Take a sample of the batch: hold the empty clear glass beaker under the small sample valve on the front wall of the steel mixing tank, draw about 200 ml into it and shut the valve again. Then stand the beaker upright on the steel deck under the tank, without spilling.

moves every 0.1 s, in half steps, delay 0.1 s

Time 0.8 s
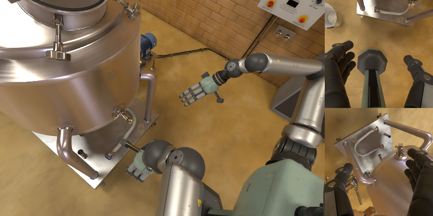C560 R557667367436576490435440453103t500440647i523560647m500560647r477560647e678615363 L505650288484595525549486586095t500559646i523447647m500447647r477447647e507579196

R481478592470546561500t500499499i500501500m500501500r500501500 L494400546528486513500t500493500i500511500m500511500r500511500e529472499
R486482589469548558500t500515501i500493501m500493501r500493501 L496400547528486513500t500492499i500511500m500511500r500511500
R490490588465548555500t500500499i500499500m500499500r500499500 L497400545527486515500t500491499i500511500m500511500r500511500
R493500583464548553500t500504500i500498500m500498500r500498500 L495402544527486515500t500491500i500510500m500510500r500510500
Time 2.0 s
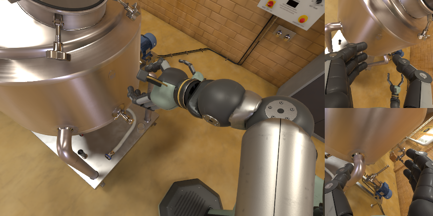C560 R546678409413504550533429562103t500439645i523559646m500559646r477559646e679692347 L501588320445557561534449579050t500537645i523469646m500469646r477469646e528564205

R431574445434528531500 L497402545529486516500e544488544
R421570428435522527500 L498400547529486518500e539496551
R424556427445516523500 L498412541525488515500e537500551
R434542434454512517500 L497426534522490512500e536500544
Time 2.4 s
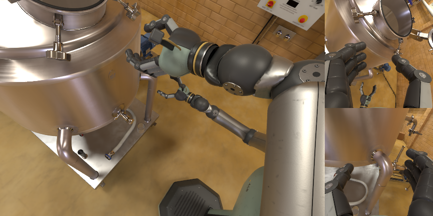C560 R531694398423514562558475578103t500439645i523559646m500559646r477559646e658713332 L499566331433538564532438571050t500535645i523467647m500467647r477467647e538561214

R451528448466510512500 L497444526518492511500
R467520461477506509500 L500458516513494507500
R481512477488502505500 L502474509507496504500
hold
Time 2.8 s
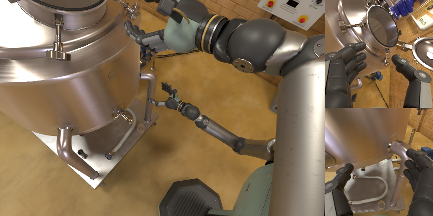C560 R521701388425522562564500577103t500439645i523559646m500559646r477559646e643721320 L499555337427527563532432566050t500535645i523467647m500467647r477467647e545561223

R501498496500500500500
hold
hold
hold
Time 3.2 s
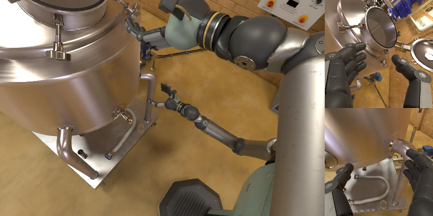C560 R521701388425522562564500577103t500439645i523559646m500559646r477559646e643721320 L499555337427526563532432566050t500535645i523467647m500467647r477467647e545561223

R500496498 L501498494
L500496492
R501496496 L500496492
R501496496
hold
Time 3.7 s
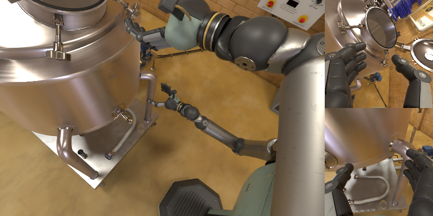C560 R521701388425522562564500577103t500439645i523559646m500559646r477559646e643721320 L499555337427526563532432566050t500535645i523467647m500467647r477467647e545561223

hold
L501500496
R500504498 L501504496
R501510496e498512501 L501512496e496514501
R501518496e495522503 L501518494e498524501
R500524498e495530503 L501524496e500530502
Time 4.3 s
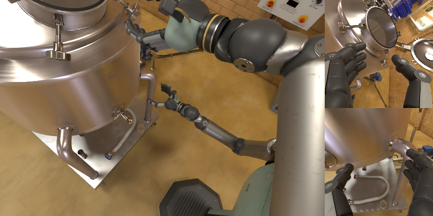C560 R521702388425522562564500577103t500439645i523559646m500559646r477559646e643722320 L499556337427526563532432566050t500535645i523467647m500467647r477467647e545562223

R500528498e495532503 L501528496e500534502
R500534498e496538501 L501536496e498538501
R501538496e496540501 L501540496e496540499
R501546496e498540500 L499546496e494542499
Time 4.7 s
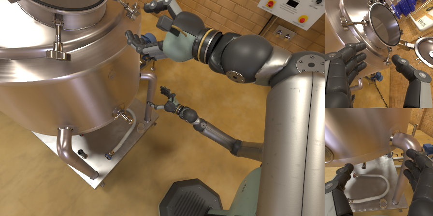C560 R521709388425522562564500577103t500439645i523559646m500559646r477559646e643729320 L499563337427526563532432566050t500535645i523467647m500467647r477467647e545569223

R500546498e498540500 L499546496e494542499
R500542498e498540500 L501542496e496542501
R501538496e496540501 L501538496e498542501
R501536496e496540501 L501536496e498542501
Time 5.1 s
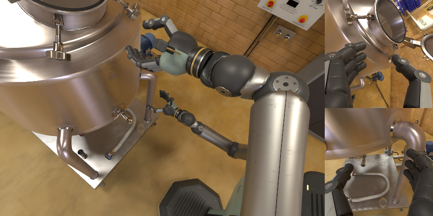C560 R521721388425522562564500577103t500439645i523559646m500559646r477559646e643740319 L499574337427526563532432566050t500535645i523467647m500467647r477467647e544580222

R500536498e495540503 L501536496e498542501
R500538498e497540503 L501540496e498542501
R500538498e498540501 L501540496e498542500
R500536498e496540501 L501536496e500540500
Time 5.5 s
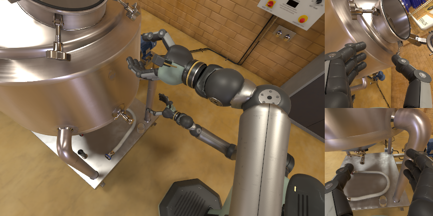C560 R521730388425522562564500577103t500439645i523559646m500559646r477559646e643749319 L499583337427526563532432566050t500535645i523467647m500467647r477467647e544589222

R500538498e496540501 L501538496e498540500
R501538496e498540501 L501538496e498542501
R501536496e498540501 L501536496e498542501
R500534498e495540503 L501536496e498542501
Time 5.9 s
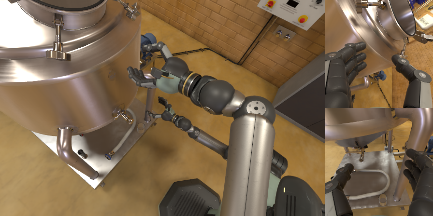C560 R521739387425522562564500577103t500439645i523559646m500559646r477559646e643758319 L499592337427526563532432566050t500535645i523467647m500467647r477467647e544598222

R500538498e496540501 L501540496e498542500
R500540498e498540501 L501540496e498542500
R500540498e498540501 L501538496e498542501
R500536498e498540501 L499538496e498542501
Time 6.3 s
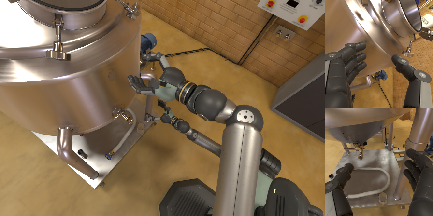C560 R521747388425522562564500577103t500439645i523559646m500559646r477559646e643767319 L499601337427526563532432566050t500535645i523467647m500467647r477467647e544607222

R500536498e496540501 L499538496e498542501
R499536498e496540501 L501538496e498542500
R499536498e498538501 L501536496e500540502
R501538496e498540501 L501536496e500540502
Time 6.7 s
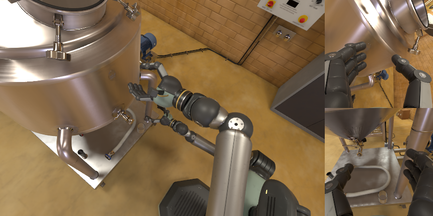C560 R521756388425522562564500577103t500439645i523559646m500559646r477559646e643775319 L499610337427526563532432566050t500535645i523467647m500467647r477467647e544615222

R502536499e498540501 L501536496e500542502
R500538498e498540501 L501540496e498542501
R500538498e498540501 L501540496e498542501
R500538498e498540501 L501538496e498542501
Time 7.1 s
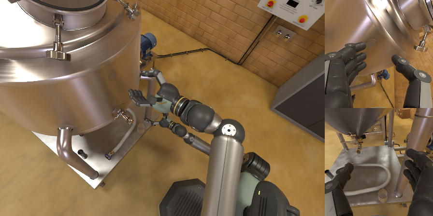C560 R521764388425522562564500577103t500439645i523559646m500559646r477559646e643782319 L499617337427526563532432566050t500535645i523467647m500467647r477467647e544622222

R500538498e498540501 L501538496e498540501
R500536498e498540501 L501536496e500540502
R500536498e498540501 L499536496e500542502
R500536498e498540501 L500538498e498542501
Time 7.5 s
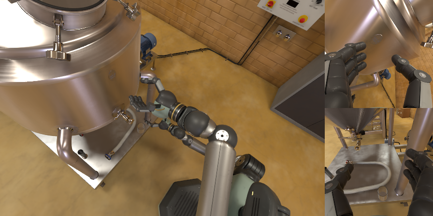C560 R521774388425522562564500577103t500439645i523559646m500559646r477559646e643793319 L499627337427526563532432566050t500535645i523467647m500467647r477467647e544633222

R500538498e498540501 L500538498e498540501
R500536498e498538501 L501536496e498540500
R500538498e498540501 L501538496e498540500
R500538498e498540501 L501540496e498542500
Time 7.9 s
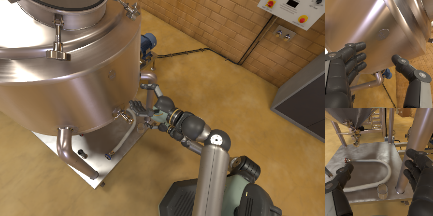C560 R521782388425522562564500577103t500439645i523559646m500559646r477559646e643802319 L499636337427526563532432566050t500535645i523467647m500467647r477467647e544642222

R500538498e498540501 L501538496e498542501
R500536498e498540501 L501536496e498540501
R500536498e496540501 L499536498e500540502
R500536498e496540501 L499538498e500542502
